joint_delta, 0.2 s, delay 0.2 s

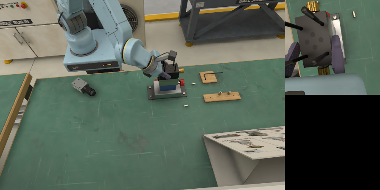R joints -40 32 -4 108 66 42 52, 447 429 146, 0 70 -72, 100 0 0, 60. Torso joints 473. Base. Camera 873 330 654, -56 -1 -83, 6 100 -5

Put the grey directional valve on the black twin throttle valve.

R543437484547423552487506
